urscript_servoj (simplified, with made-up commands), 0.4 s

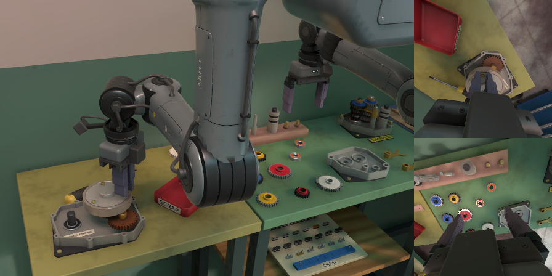R joints 0 -2 -1 101 -9 -101 10, 429 -221 156, 0 0 -100, 0 -100 0, 94. L joints -14 3 -3 105 70 -92 155, 301 317 100, 0 0 -100, -67 75 0, 14. Torso joints 646. Base. Camera -480 511 682, 78 -38 -50, -41 -91 5
right: servoj([-0.0069, -0.0304, -0.0088, 1.7611, -0.1639, -1.7569, 0.1697])
right: rq_move(0)
left: servoj([-0.2480, 0.0505, -0.0492, 1.8353, 1.2227, -1.6122, 2.7078])
left: rq_move(218)
set_torso([0.646])
set_base([0.000, 0.000, 0.0000])

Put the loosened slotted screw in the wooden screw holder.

right: servoj([-0.0071, -0.0301, -0.0099, 1.7592, -0.1637, -1.7547, 0.1707])
left: servoj([-0.3122, 0.0121, 0.0308, 1.8962, 0.8028, -1.5951, 2.1872])
